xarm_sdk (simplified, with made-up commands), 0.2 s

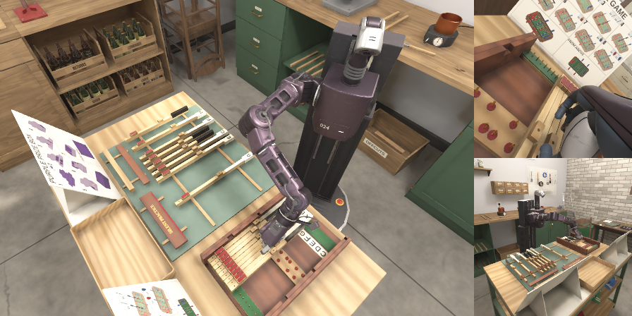R 603 -42 74, 0 0 -100, 92 -40 0, 23, tips 13 14 91, 13 64 92, 6 37 62, -8 34 55, -18 33 48. Base. Camera 967 8 967, -56 -27 -78, -44 90 0
arm.set_servo_cartesian([602.9, -41.8, 74.3, 179.8, 0.0, 66.3])
arm.set_gripper_position(245)
arm.move_thumb(13.4, 14.5, 90.6)
arm.move_index(13.3, 63.9, 91.7)
arm.move_middle(5.7, 36.7, 62.0)
arm.move_ring(-7.9, 33.6, 55.1)
arm.move_little(-17.9, 33.0, 48.3)
base.move(0.0, 0.0, 0.0)

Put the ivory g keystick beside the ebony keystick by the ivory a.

arm.set_servo_cartesian([579.2, -79.0, 87.8, 179.9, 0.0, 66.3])
arm.set_gripper_position(251)
arm.move_thumb(13.4, 14.4, 90.6)
arm.move_index(12.8, 63.8, 91.7)
arm.move_middle(5.7, 36.7, 61.5)
arm.move_ring(-7.9, 33.6, 55.2)
arm.move_little(-17.9, 32.9, 50.3)
